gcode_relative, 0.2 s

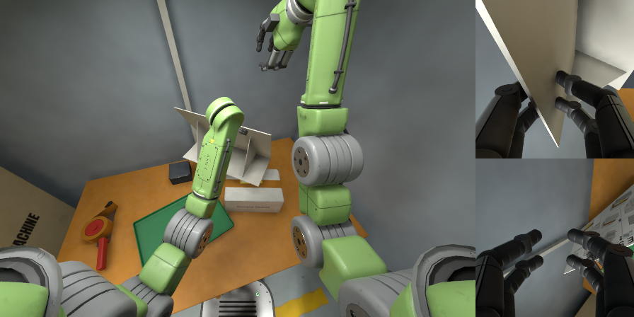R 643 -87 673, 67 24 -70, -68 -17 -71, 30, tips 19 -23 147, 18 23 147, -18 23 147, -18 -23 147. L 642 67 432, 76 15 -64, -63 42 -65, 0, tips 19 7 146, 18 -6 147, -18 -7 146, -18 6 146. Base. Head 0 48. Camera 114 -1 817, 67 0 -74, 0 -100 0

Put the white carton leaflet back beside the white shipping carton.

T2 G91 G1 X-8.0 Y-49.3 Z0.4 A0.3 B0.3 C-12.5 S0.0
